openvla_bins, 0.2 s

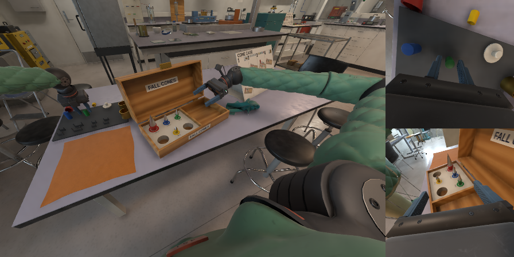R 41 -150 630, -83 55 -6, -45 -61 65, 110. L -608 -100 724, -13 55 83, 88 -33 35, 38. Base. Head -29 43. Camera 463, 0 -73 -68

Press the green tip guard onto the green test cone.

128 128 128 128 128 128 255 128 129 129 128 128 128 87 128 128 128 128 128
